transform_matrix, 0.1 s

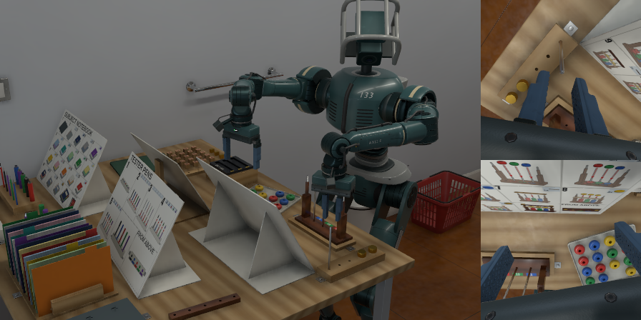R 592 -96 267, -1 0 -100, 0 -100 0, 110. L 607 252 198, 1 2 -100, 24 -97 -1, 26. Base. Camera 1906 1060 994, -69 -61 -38, -66 75 -1
right matrix: 1.000 0.000 -0.006 0.592 0.000 -1.000 0.002 -0.096 -0.006 -0.002 -1.000 0.267; gripper: 0.110
left matrix: 0.970 0.244 0.015 0.607 0.243 -0.970 0.018 0.252 0.019 -0.014 -1.000 0.198; gripper: 0.026
base: 0.000 0.000 0.000

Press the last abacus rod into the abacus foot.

left matrix: 0.970 0.243 0.019 0.607 0.243 -0.970 0.020 0.251 0.023 -0.015 -1.000 0.198
